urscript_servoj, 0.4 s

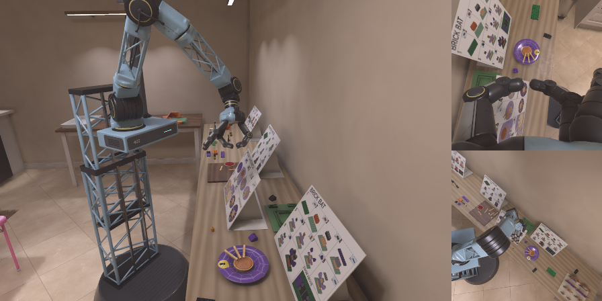R joints 23 34 57 126 103 -64 44, 619 87 415, 34 -44 -83, -77 -64 3, 10, tips 0 -17 158, 30 125 157, 0 15 160, -30 125 157. Torso joints 720. Base. Camera 1153 -839 792, -50 80 -34, 85 53 -2
servoj([0.3947, 0.5914, 0.9930, 2.1913, 1.8010, -1.1115, 0.7684])
rq_move(239)
set_thumb([0.000, -0.017, 0.158])
set_index([0.030, 0.125, 0.157])
set_middle([0.000, 0.015, 0.160])
set_ring([-0.030, 0.125, 0.157])
set_torso([0.720])
set_base([0.000, 0.000, 0.0000])

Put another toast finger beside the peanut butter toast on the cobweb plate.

servoj([0.3897, 0.4100, 1.1357, 2.2394, 1.9371, -1.1314, 0.7029])
set_middle([0.000, 0.016, 0.160])
set_ring([-0.030, 0.125, 0.156])
